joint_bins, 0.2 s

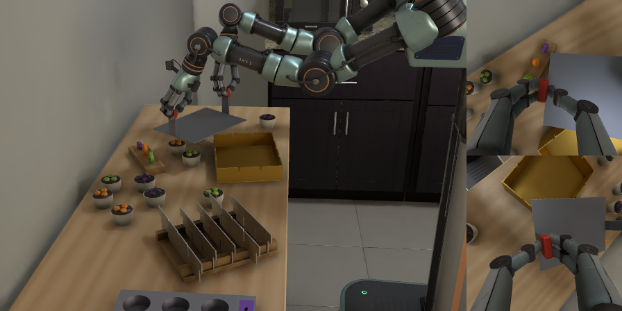R joints 48 -11 63 16 -107 -43, 633 -57 162, 1 38 -93, 56 77 32, 7, tips 0 -11 144, 12 13 146, -12 13 146. L joints 52 -9 55 -4 -81 65, 750 141 162, 43 -7 -90, -47 -87 -15, 6, tips 0 11 145, 12 -12 146, -12 -12 146. Torso joints 793. Base. Camera 311 1638 756, 16 -89 -43, -99 -17 -2

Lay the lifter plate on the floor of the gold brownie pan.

128 127 127 127 128 128 0 128 128 128 128 128 128 128 128 128 128 129 128 129 128 128 0 128 128 128 128 128 128 128 128 128 128 118 79 152
